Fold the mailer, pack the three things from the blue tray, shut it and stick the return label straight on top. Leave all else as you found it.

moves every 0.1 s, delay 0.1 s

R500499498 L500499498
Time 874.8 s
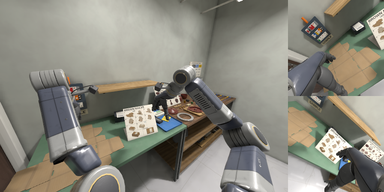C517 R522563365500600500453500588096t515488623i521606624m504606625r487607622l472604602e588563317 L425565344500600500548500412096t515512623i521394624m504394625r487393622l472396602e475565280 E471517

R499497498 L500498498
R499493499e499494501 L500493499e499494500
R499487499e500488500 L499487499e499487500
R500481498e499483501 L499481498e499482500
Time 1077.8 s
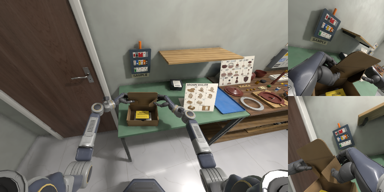C543 R519626367406530518502453588015t517536622i522567625m504565625r487563622l473562608e572633259 L481624369594534504498517402004t514461623i521444624m504441624r487439623l473439610e430632266 E500543

R540498499500500499500t499491501i499508500m500506501r500507500l500507500 L501508496501500499500
R533487504498502493500t500491500i499510500m500508501r500511500l500511500
R518475508496505486500t500497500i500503500 L501507497
R510470510496506483500r500505500
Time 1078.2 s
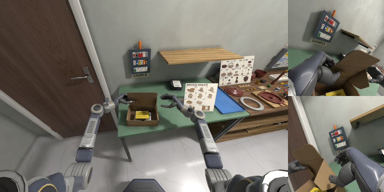C543 R534624367408534519501454589046t515517624i521579625m504576625r488575622l472577610e577631259 L480624369594533505498521402003t515460623i521443624m504440624r487439623l473439610e431632265 E500543

R509470511496506483500
R507470511496506483500i500499500
R504472509496506483500
R495475506496506483500 Lt505474487m501507497r501507498l497504499
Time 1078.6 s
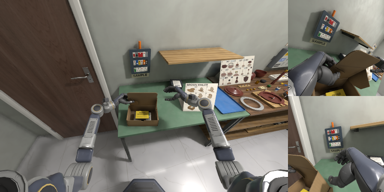C543 R539612372422558524498460592050t515514624i521580625m504579625r488580621l473582610e588623265 L481624369594533505498521402004t515460623i521443624m504440624r487439623l473438610e431632265 E500543

R486479503496506483500e517473523
R477483500496506483500
R471487498496506483500
R467488497496506483500
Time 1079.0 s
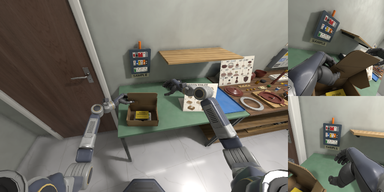C543 R535604374442577526497466594050t515514624i521580625m504579625r488580621l473582610e596612275 L480625368594533505498521402003t515460623i521443624m505441624r488439623l473438609e431632265 E500543

R467488498496506483500
R467488498496507483500
R467489497496507483500
R467489497496506483500e473463539
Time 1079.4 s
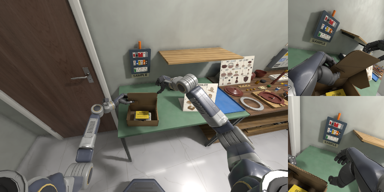C543 R521600374466591525498473596050t515514624i521580625m504579625r488580621l473582610e591601291 L481625368594533505498521402004t515460623i521443624m505441624r488439623l473438609e431632265 E500543

R466489497496505483500e468461536
R466492497497506483500e461465531
R465497497497505485500e456471525
R460507497498503491500e458486516
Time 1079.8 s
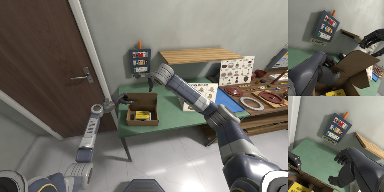C543 R508596372492597521501479598050t515514624i521580625m504579625r488580621l473582610e577585306 L481625368594533505498521402004t515460623i521443624m505441624r488439623l473438609e431632265 E500543

R458515496e463497509
R473512497
Li499509497m499506498r500507497l497504500
R501501499
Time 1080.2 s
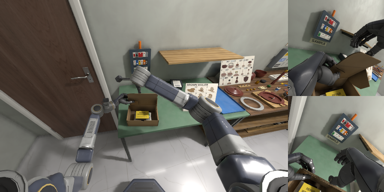C543 R493600371501598519502481598050t514515624i521580625m504579625r488580621l473582610e563581311 L481624368594533504497521402004t515460623i521443624m505441624r488439623l473438609e431632265 E500543

Rt501499500
hold
hold
R501501500
hold
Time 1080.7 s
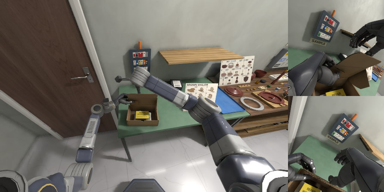C543 R493600371501598519502481598050t515515624i521580625m504579625r488580621l473582610e563581311 L481624368594533505497521402004t515460623i521443624m504440625r487439622l472438610e431632265 E500543

R501501500
hold
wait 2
R498500493500499500500t499498500 Lt506473486r501506498l497505499
R496500486500498500500
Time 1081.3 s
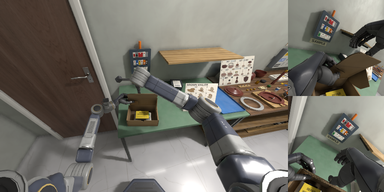C543 R493600372501598519502481598050t516515624i521580625m504579625r488580621l473582610e563581311 L481624368594533505497521402004t515460623i521443624m504440625r487439622l472438610e431632265 E500543

R496504482
R499510481t500497501
R500515483
R500519486t501493501 Li499506498r500505498
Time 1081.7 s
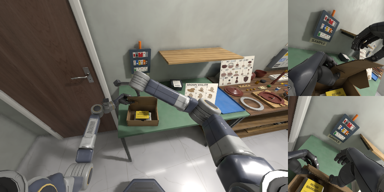C543 R492602365500598520500480598046t514518624i521580625m504579625r488580621l473582610e564584311 L481625368594533504497521402004t514462623i521444624m504441624r488439622l473439610e431632265 E500543

R500522490498500500500
R500524494496500500500t502491500e502510496 Lm501505498
R500524499494500500500e501505498
R500523503493500500500t502490500
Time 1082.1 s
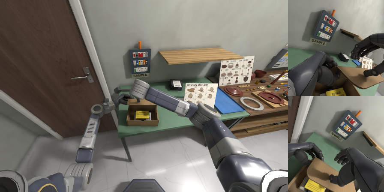C543 R492610361500599517501483599047t514518624i521580625m504579625r488580621l473582610e565589309 L481625368594533504497521402004t514462623i520445624m504441624r488439622l473439610e431632265 E500543

R501521506494500500500
R500518507495500500500 Lt506471485m500504498
R500515507
R500511507t500500501
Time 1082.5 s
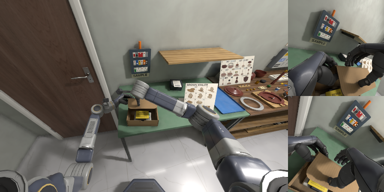C543 R492618363500600508500492600055t516509624i521580625m504579625r488580621l473582610e564590309 L481625368594533504497521402004t515461623i520444624m505441624r488439622l473439610e431632265 E500543

R501507504t500501501
Rt500503501
R501502501t500504500
Rt500504500
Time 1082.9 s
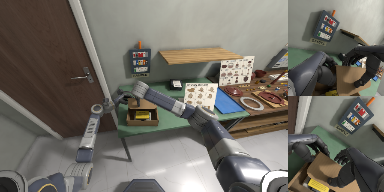C543 R492621364500600507500493600056t515509625i521580625m504579625r488580621l473582610e564591308 L481625368594533504497521402004t515461623i520444624m505441624r488439622l473439610e431632265 E500543

Rt500505500
Rt500505500
R501507498t500506499 L501506495498499500500t506474487i500506497r500504499
R501515494t500506499 L501507488499497500500t506475489i500505498m500504499
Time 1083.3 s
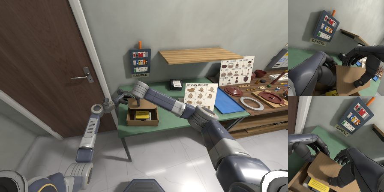C543 R492621364500600507500493600054t515510625i521580625m504579625r488580621l473582610e563591308 L481625368594533504497521402004t515461622i520443624m505441624r488439622l473439610e431632265 E500543

R501520491t500507499 L501509484503497500500t506476489l496505499
R500520489t501507500 L502512483509499500500t506477490i499505499
R501518489504500500500t502508500 L502514484513500500500t507477490i499504499
R501518489509500500500e508512492 L501515485514499500500t507478490i500503499
